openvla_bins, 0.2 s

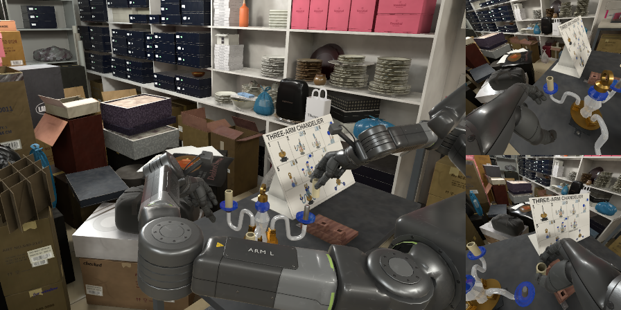R 244 78 1027, -51 79 34, 5 -36 93, 16, tips 14 30 124, 24 60 126, 6 62 125, -10 42 56, -22 42 51. L -58 150 971, 49 80 35, 7 36 -93, 65, tips 15 -7 125, 24 -87 126, 7 -86 126, -10 -40 66, -22 -39 60. Base. Camera 666, 1 -93 -36

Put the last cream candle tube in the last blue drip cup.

114 134 112 129 122 127 1 128 128 128 128 128 128 128 128 128 128 128 128 128 128 128 128 128 128 128 128 128 173 128 128 128 128 128 128 128 128 128 128 128 128 128 128 128 128 128 128
